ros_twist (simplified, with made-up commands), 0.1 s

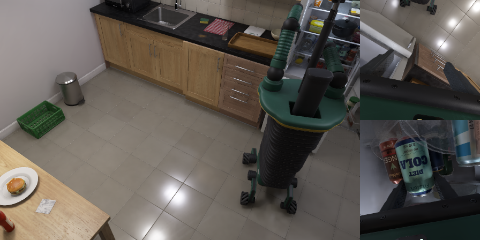R 754 -440 356, 39 -90 -17, 92 40 0, 58. L 525 85 473, 0 0 -100, 0 100 0, 110. Base. Camera -1538 515 1513, 70 15 -70, 20 -98 -1

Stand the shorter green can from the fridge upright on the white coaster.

right_twist: {linear: {x: -0.046, y: 0.021, z: 0.006}, angular: {x: 0.00, y: 0.00, z: 0.00}}
right_gripper: {position: 0.048}
left_twist: {linear: {x: 0.000, y: 0.000, z: 0.000}, angular: {x: 0.00, y: 0.00, z: 0.00}}
left_gripper: {position: 0.110}
cmd_vel: {linear: {x: 0.000, y: 0.000}, angular: {z: 0.00}}
